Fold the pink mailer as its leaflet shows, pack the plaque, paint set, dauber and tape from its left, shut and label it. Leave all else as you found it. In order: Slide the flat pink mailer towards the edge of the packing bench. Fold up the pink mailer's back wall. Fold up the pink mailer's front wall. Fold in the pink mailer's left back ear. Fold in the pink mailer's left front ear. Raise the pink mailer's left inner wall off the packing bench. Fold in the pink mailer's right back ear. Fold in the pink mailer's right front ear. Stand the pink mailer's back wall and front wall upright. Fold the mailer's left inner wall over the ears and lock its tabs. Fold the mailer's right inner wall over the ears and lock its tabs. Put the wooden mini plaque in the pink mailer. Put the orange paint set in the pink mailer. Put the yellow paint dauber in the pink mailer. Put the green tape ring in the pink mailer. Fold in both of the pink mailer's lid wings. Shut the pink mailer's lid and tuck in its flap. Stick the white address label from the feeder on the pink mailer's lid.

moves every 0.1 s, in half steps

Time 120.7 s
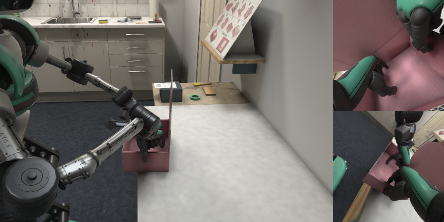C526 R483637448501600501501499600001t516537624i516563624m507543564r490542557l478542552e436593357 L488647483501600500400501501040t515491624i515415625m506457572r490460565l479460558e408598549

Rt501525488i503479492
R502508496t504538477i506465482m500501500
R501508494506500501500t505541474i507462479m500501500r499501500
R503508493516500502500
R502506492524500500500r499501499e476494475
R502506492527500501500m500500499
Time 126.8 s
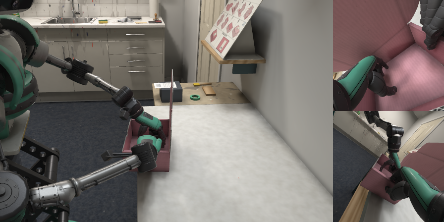C526 R483638447501591542501458591000t514545621i515563624m507545562r489543556l478542551e424595349 L489647483501600500400501501041t514491624i514414625m506457572r490460565l479460558e408598549

R502520506477500501500t505512495i503484495
R503520508477500501500t504509497i502486496
R501518509477500501500t503507498i501487496
R500518507475500502500t501503500
R500518507475500502500i502488496
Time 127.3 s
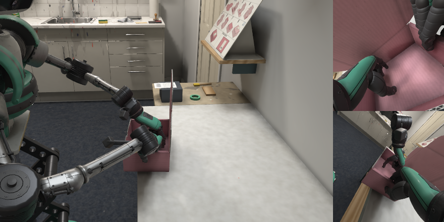C526 R483638447501597525501475597000t516544621i515563625m507545562r489543556l478542550e429592351 L488647483501600500400501501040t514490624i514413625m506457572r490460565l479460558e408598549

R500518507475500502500t501504499i502490497
R501516504475500502500i501492498
R501516504475500502500i501493498
R501516504477500501500
R501510502489500502500i501494499
